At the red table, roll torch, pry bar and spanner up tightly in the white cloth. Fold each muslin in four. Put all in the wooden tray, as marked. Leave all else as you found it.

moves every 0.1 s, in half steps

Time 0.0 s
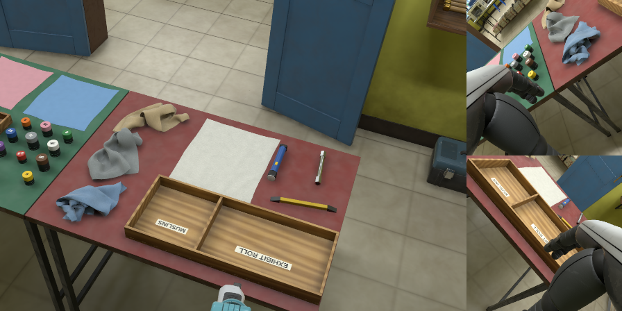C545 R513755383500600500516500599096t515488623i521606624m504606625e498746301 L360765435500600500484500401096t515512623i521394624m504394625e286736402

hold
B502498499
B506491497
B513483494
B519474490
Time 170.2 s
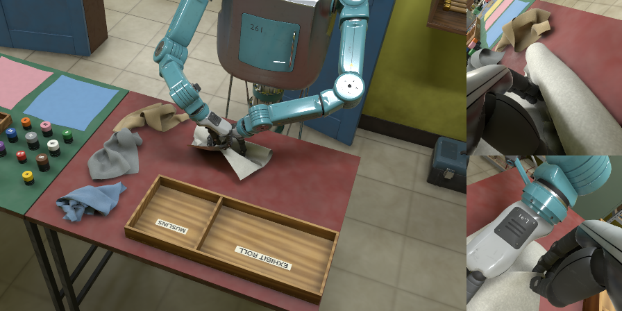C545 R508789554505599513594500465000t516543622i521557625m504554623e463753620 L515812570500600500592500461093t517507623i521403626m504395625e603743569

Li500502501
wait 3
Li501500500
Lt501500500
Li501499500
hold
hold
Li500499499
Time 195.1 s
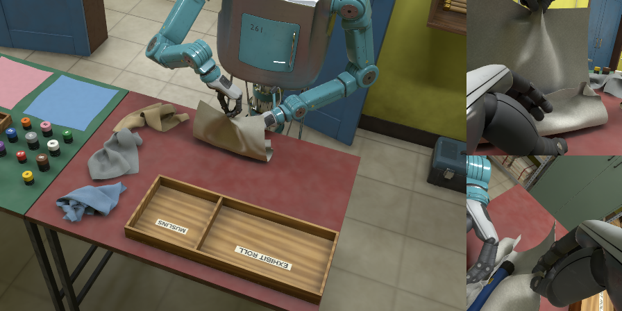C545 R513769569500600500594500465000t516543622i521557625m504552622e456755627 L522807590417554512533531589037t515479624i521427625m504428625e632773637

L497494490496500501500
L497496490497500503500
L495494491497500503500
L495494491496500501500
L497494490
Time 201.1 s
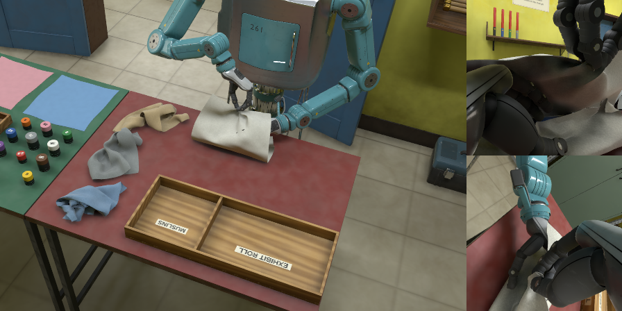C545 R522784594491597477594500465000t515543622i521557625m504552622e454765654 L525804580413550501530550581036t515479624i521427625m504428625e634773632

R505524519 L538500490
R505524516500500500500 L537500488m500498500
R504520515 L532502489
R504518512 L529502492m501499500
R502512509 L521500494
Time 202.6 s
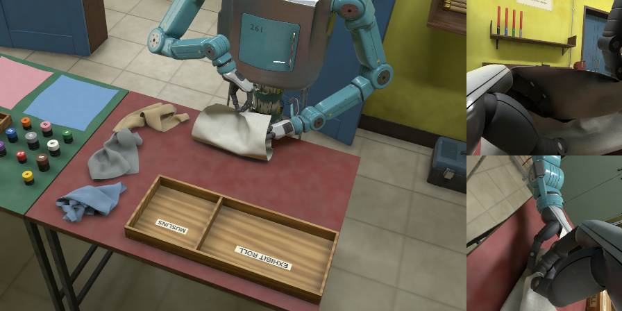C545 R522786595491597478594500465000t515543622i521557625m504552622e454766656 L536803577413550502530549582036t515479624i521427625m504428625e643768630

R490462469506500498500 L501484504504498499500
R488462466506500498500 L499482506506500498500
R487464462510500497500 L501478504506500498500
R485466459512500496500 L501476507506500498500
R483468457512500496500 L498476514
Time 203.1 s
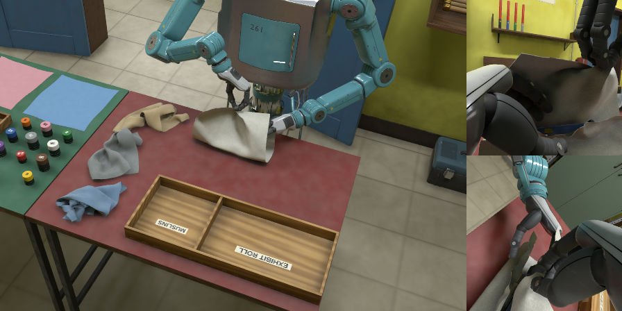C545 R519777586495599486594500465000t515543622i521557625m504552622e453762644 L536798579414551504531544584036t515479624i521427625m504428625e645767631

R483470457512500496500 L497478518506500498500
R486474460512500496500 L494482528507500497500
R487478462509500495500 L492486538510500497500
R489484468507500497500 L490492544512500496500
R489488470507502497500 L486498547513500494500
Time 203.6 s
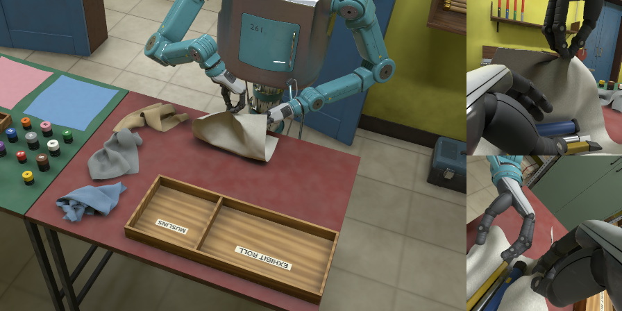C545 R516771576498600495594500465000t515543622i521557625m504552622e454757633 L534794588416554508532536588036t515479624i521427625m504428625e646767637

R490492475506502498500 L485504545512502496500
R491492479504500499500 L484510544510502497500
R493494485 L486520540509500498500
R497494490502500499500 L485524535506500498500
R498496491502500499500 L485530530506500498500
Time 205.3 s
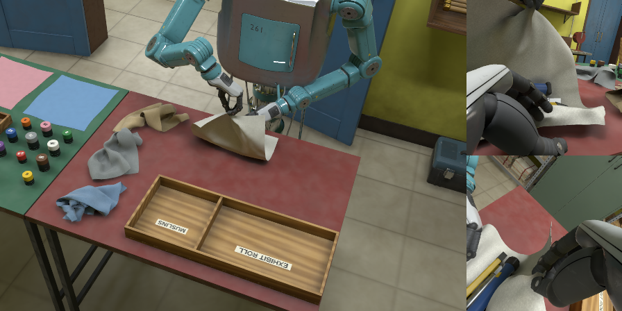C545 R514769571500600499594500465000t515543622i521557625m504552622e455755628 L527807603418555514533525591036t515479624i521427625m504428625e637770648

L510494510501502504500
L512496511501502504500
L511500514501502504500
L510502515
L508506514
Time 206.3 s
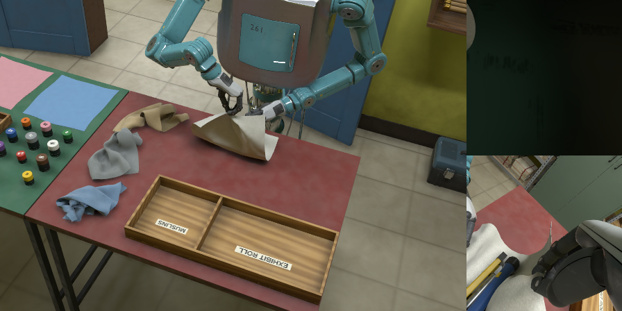C545 R514769571500600499594500465000t515543622i521557625m504552622e455755628 L531807607416552516534526590036t515479624i521427625m504428625e641767650

hold
hold
hold
R500500500502500499500
hold
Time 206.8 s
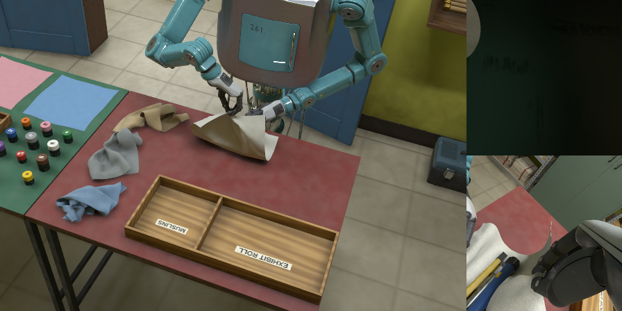C545 R514769571500600499594500465000t515543622i521557625m504552622e455755628 L531807607416552516534526590036t515479624i521427625m504428625e641767650

R499500498 L499500498
R499500496 L499500496 B498500500
R498498491 L497500493 B496500500
R497498490 L497500490 B494500500
R496498485 L496500485 B493500500
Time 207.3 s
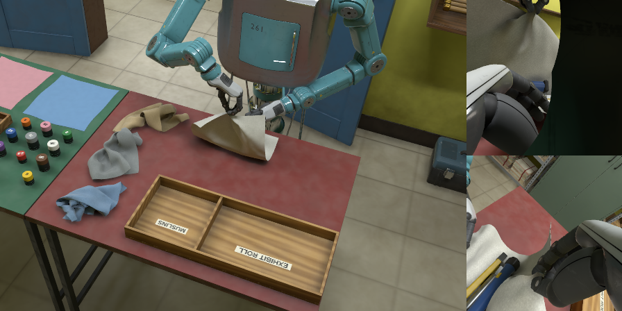C545 R514769571500600500594500465000t515543622i521557625m504552622e456755629 L531807607416552516534526590036t515479624i521427625m504428625e641768650

R495500481 L495500481 B491500500
R494500479 L494500479 B490500500
R492500478 L492500478 B488500500
R493498475 L491500473 B487500500
R491498473 L493500472 B486500500
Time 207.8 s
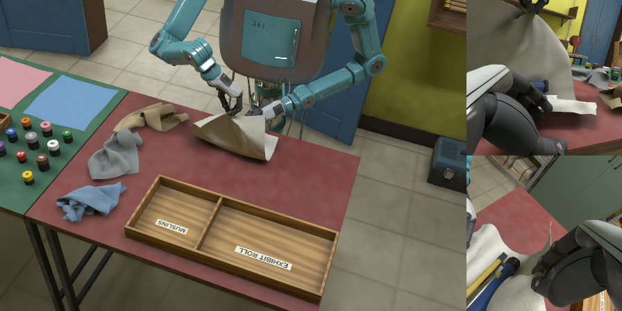C545 R514769571500600500594500465000t515543622i521557625m504552622e459753631 L530807607416552516534526590036t515479624i521427625m504428625e641770651

R492500471498500501500 L492500471 B485500500
R490500469 L490500469 B485500500
R490500469 L490500469 B485500500
R489500468 L490500469 B484500500
R490498469 L490498469 B484500500
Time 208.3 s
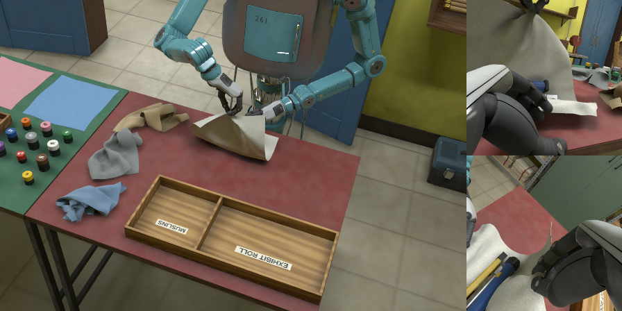C545 R514769571500600499594500465000t515543622i521557625m504552622e462750635 L531807607416552516534526590036t515479624i521427625m504428625e642771651

R492498471 L490498469 B485500500
R492500471 L492500471 B486500500
R490502472 L493502472 B486500500
R491498473 L493500475 B487500500
R492498478 L492500478 B489500500
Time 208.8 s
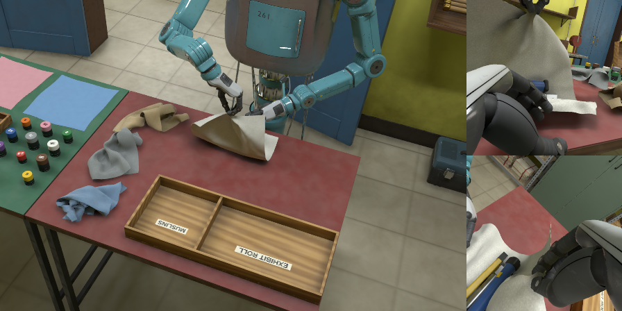C545 R514769571500600499594500465000t515543622i521557625m504552622e467746638 L531807608416552516534526590036t515479624i521427625m504428625e642772652

R494500479 L494500479 B490500500
R493500482 L495500481 B492500500
R497498487 L497500487 B493500500
R498500488 L497500490 B495500500
L498500494 B497500500
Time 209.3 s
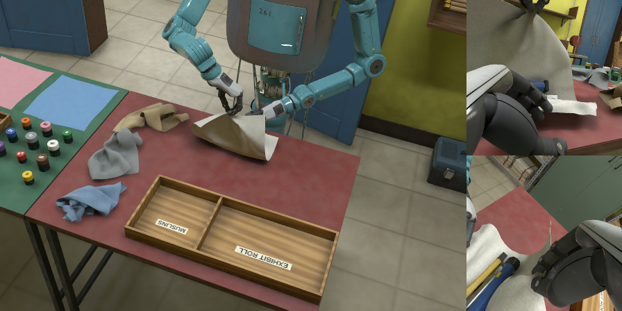C545 R514769571500600499594500465000t515543622i521557625m504552622e469744640 L531807607416552516534526590036t515479624i521427625m504428625e642772652

L497500497
hold
hold
hold
hold
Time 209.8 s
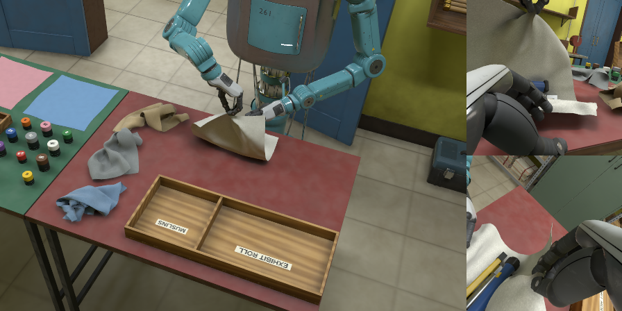C545 R514769571500600499594500465000t515543622i521557625m504552622e469744640 L530807607416552516534526590036t515479624i521427625m504428625e642772652

hold
hold
L498502504501498502500t500502500i500499500m500498500
L496502508503494500500t500503500i500497500m500496500
L494504512506490501500t500505500i500495500m500495500
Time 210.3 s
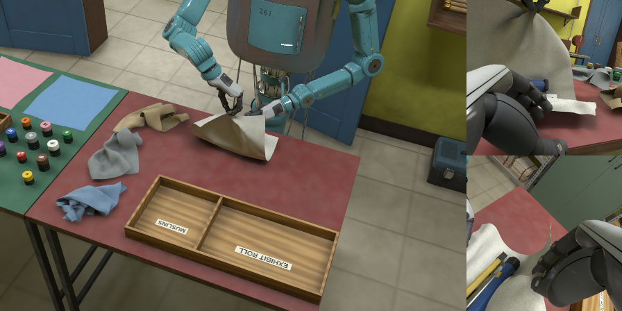C545 R514769571500600499594500465000t515543622i521557625m504552622e469744640 L530808608416552514531525592040t515481624i521426625m504425625e641773654

L493504513506488501500t500502500i500497500m500497500
L493506513507488502500t500506500i500495500m501495500
L491506515507486502500t500502500i500498500m501498500
L493506516507486502500t500507500i500493500m500493500
L493504516507486502500t500502500i500498500m500498500
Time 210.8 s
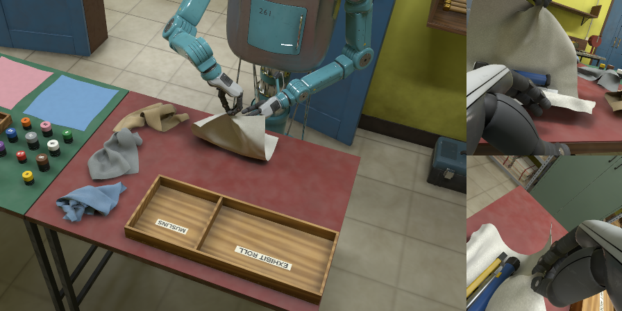C545 R514769571500600499594500465000t515543622i521557625m504552622e469744640 L528809612413550508520519596054t515487624i521419625m504419625e634775668

L491504515507486502500t500507500i500494500m500493500
L489506514507486502500t500502500i500499500m500499500
L487506513507484502500t500507500i500493500m500494500
L487506513508484501500t500502500i500498500m500499500
L487506513508484501500t500507500i500493500m500493500
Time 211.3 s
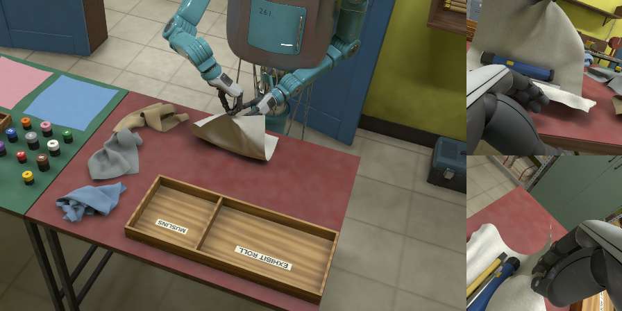C545 R514769571500600499594500465000t515543622i521557625m504552622e469744640 L525810615412548499506513599065t515493624i521413625m504413625e624774682

L488506510508484501500t500508500i500493500m500492500
L492504506t500507500e476492524
hold
Le510504490
Le514504486
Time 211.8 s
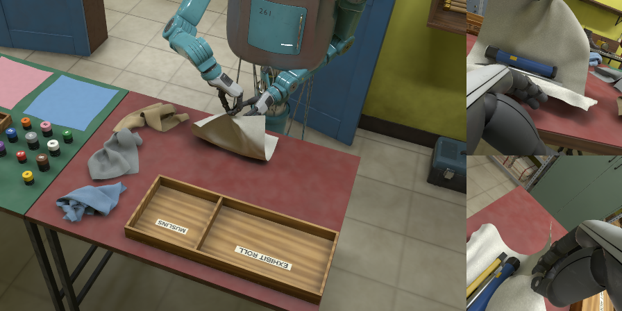C545 R514769571500600499594500465000t515543622i521557625m504552622e469744640 L523811616412547495500510600080t515501624i521406625m504406625e619772687

Le516506485
Le515506483
Le516506482
Le520504476
Le523506468
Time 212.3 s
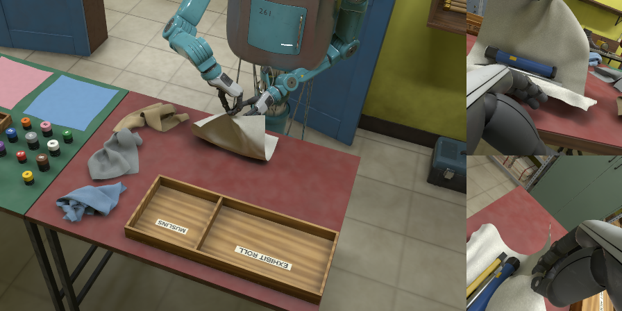C545 R514769571500600499594500465000t515543622i521557625m504552622e469744640 L523811616412548495500510599080t515501624i521406625m504406625e623774683

L500500500e529508459
Le533508448
Le535508436
L500500500501498502500t500502500i500498500m500498500e530506435
L497502503503496500500e511502466
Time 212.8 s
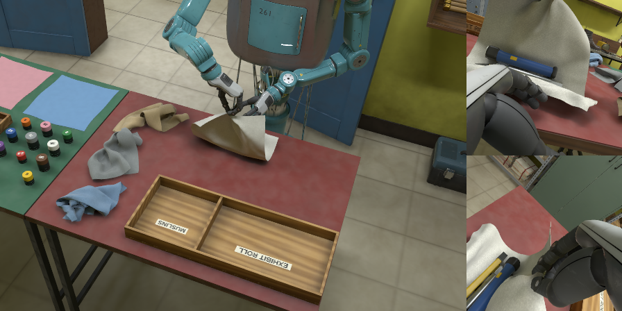C545 R514769571500600499594500465000t515543622i521557625m504552622e469744640 L523811616412547494499510600082t515502624i521405625m504405625e631775669

L494502505503494500500e495500497
L494502505503496500500e492500506
hold
L500500500
hold
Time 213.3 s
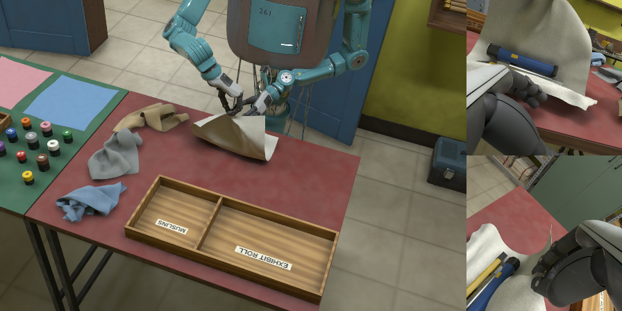C545 R514769571500600499594500465000t515543622i521557625m504552622e469744640 L523811617412547493497508600083t515503624i521404625m504404625e630775668

hold
hold
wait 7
L498500494
L496500488
L493500482
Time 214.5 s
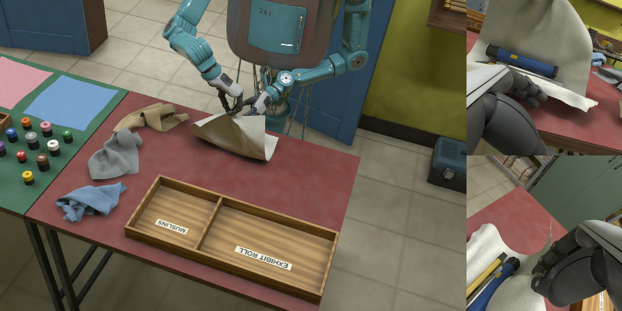C545 R514769571500600499594500465000t515543622i521557625m504552622e469744640 L522811615412547493497508600083t515503624i521404625m504404625e629776667

L494500479
L492500478
L494500477
L494498477498502501500t500495500i500503500m500502500
L497498477496502501500t500498500i500502500
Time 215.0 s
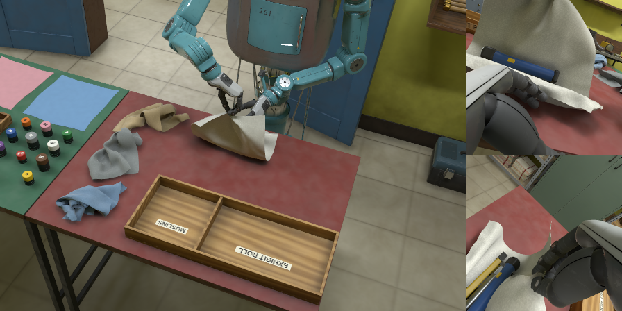C545 R514769571500600499594500465000t515543622i521557625m504552622e469744640 L520811609412547494498509600080t515500624i521406625m504405625e627776663

L498496478494504499500t500496500i500502500
L498496481494504499500t500492501i500506501m500504500
L501494482493506498500t500499500i500501500m500501500
L502492480494506499500t500496500i500503500m500502500
L502492483494508499500t500502500i500498500
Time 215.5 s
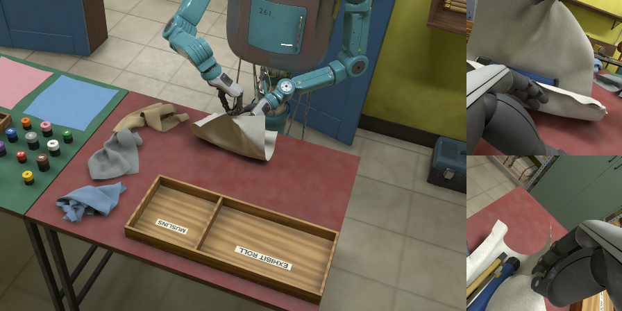C545 R514769571500600499594500465000t515543622i521557625m504552622e469744640 L520809604412547495502514599072t515496625i521410626m504408625e628776658

L502494483496508498500t500496500i500502500m500503500
L504494486496506498500t500502500i500500499m500501500
L503494487497504500500m500501500
Li500499500
hold
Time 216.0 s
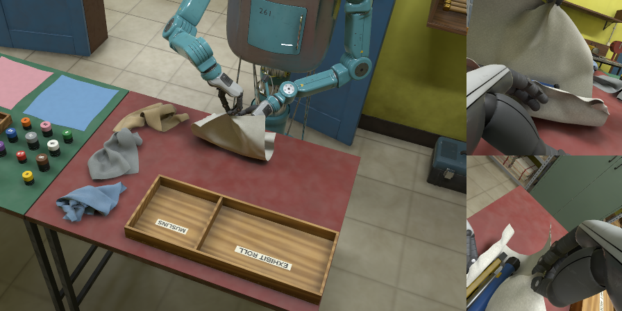C545 R514769571500600499594500465000t515543622i521557625m504552622e469744640 L521808601412548498507517598073t515497625i521409625m504409625e630776653

hold
hold
hold
hold
R503500507498500501500
R506502513496500501500
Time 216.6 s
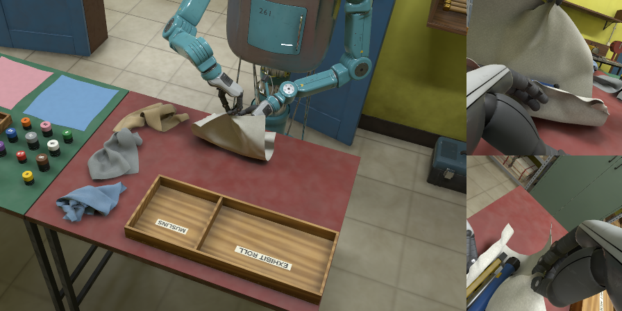C545 R514769572499600499594500465000t515543622i521557625m504552622e469744641 L521808601412548498507517598073t515497625i521409626m504409625e630776653

R508502519494500502500
R509502524493500503500
R510504525491500505500
R510504525490500503500
R510504525491500502500
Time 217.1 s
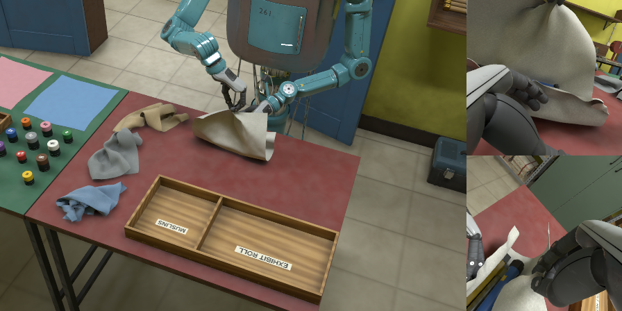C545 R516770577497600491594500465000t515543622i521557625m504552622e467749646 L521808601412548498507517598073t515497625i521409626m504409625e630776653

R509506524493498503500
R508506519493498503500
R507506518491500502500
R507504518491500502500
R508504519494500502500
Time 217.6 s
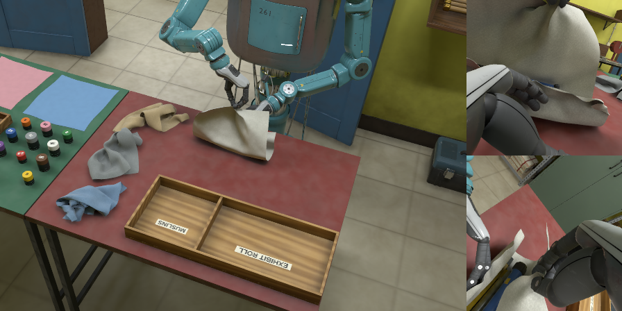C545 R518771582494598483594500466000t515543622i521557625m504552622e465753652 L521808601412548498507517598073t515497625i521409626m504409625e630776653

R507504518493500503500
R505506516493500503500
R504504515494500502500
R504504512496500501500
hold
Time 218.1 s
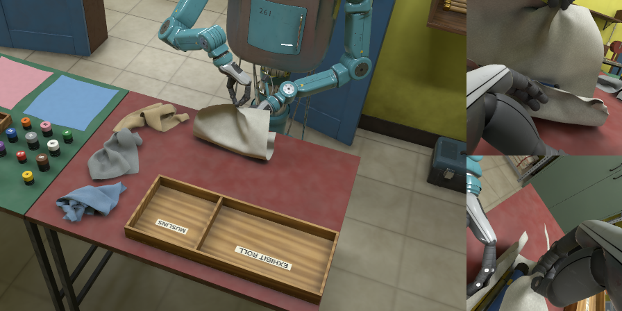C545 R520772586492597478594500465000t515543622i521557625m504552622e464755656 L521808601412548498507517598073t515497625i521409626m504409625e630776653

hold
hold
hold
hold
R498496494502500499500 L502502496499502498500
R496494488504500499500 L502506490497504497500t500496500i500503500m500502500
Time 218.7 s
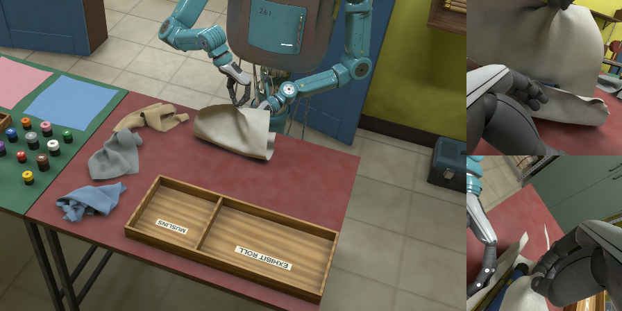C545 R519772586492597478594500465000t515543622i521557625m504552622e464755655 L521808601412548498508517598073t515497625i521409626m504409625e630776652

R493494482507500499500 L503508485496506498500t500497500m500503500
R492494481509500498500 L505508483496508498500t500497500m500502500
R492492478509500495500 L505506483495508497500t500500499m500502500
R492492478509500495500 L505504483493508498500t500497500i500504500m500505500
R491494479509500498500 L503498485492510499500t500496500
